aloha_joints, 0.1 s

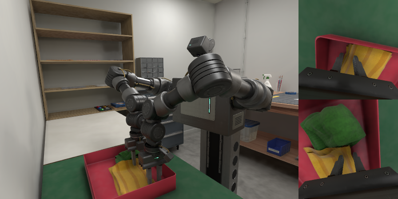R joints 108 11 -120 114 -59 6 113, 450 -102 33, 0 0 -100, -97 22 0, 30. L joints 109 3 -123 103 -55 12 85, 483 57 33, 0 0 -100, 97 -22 0, 30. Torso joints 646. Base. Camera 867 523 461, -61 -77 -17, -78 63 -3
[1.906, 0.054, -2.146, 1.792, -0.968, 0.210, 1.477, 0.28, 1.887, 0.193, -2.094, 1.989, -1.035, 0.108, 1.969, 0.27, 0.646, 0.000, 0.000, 0.000]

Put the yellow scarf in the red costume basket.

[1.969, 0.077, -2.102, 1.844, -0.997, 0.253, 1.507, 0.28, 1.950, 0.202, -2.047, 2.036, -1.060, 0.164, 2.012, 0.27, 0.646, 0.000, 0.000, 0.000]
